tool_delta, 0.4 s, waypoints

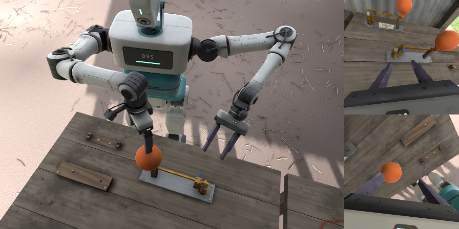R -86 711 412, 0 100 -1, -47 1 88, 122. L 200 833 412, -44 68 -59, -90 -34 28, 70. Base. Camera 972, 3 81 58, 100 -4 0

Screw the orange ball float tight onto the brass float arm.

R503560477499500500500 L500499497500500500500 B500500500
